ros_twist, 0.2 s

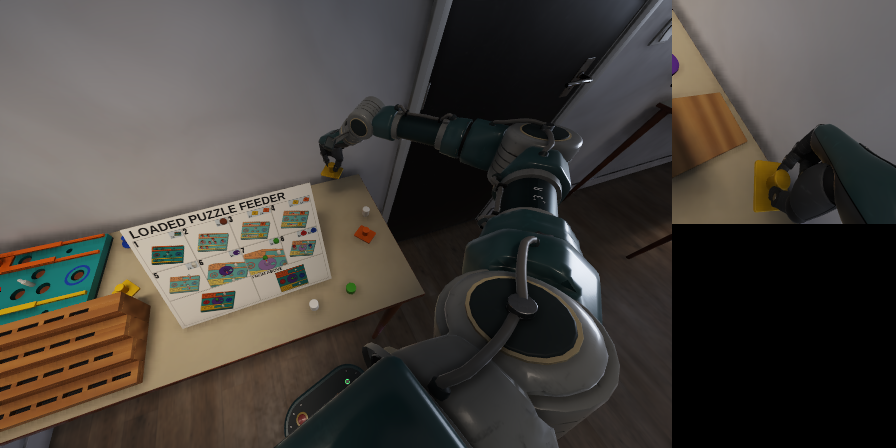R 599 -363 187, 1 0 -100, 98 17 1, 7, tips 15 30 124, 15 60 126, 7 45 63, -10 42 56, -22 41 51. Base. Head -34 54. Camera 113 -47 691, 48 -33 -82, -57 -82 0

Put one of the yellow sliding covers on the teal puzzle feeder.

twist: {linear: {x: -0.004, y: -0.008, z: 0.001}, angular: {x: 0.00, y: 0.00, z: 0.00}}
gripper: {position: 0.000}
thumb: {thumb_x: 0.000, thumb_y: 0.000, thumb_z: 0.000}
index: {index_x: 0.000, index_y: 0.000, index_z: 0.000}
middle: {middle_x: 0.000, middle_y: 0.000, middle_z: 0.000}
ring: {ring_x: 0.000, ring_y: 0.000, ring_z: 0.000}
little: {little_x: 0.000, little_y: 0.000, little_z: 0.000}
cmd_vel: {linear: {x: 0.011, y: 0.021}, angular: {z: 0.03}}
head: {pan: 0.00, tilt: 0.00}
